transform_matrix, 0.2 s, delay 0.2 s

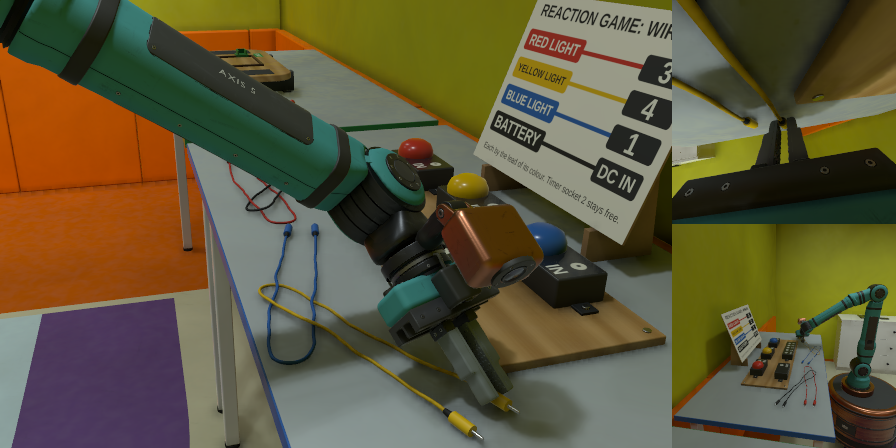R 545 -208 26, 16 -76 -63, 98 19 2, 10. Camera 174 -626 418, 41 83 -39, 90 -44 1
matrix: -0.104 0.981 0.163 0.545 0.619 0.192 -0.762 -0.208 -0.779 0.021 -0.627 0.026; gripper: 0.010

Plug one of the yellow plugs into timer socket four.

matrix: 0.131 0.947 0.293 0.569 0.803 0.072 -0.591 -0.149 -0.581 0.313 -0.751 0.097; gripper: 0.000
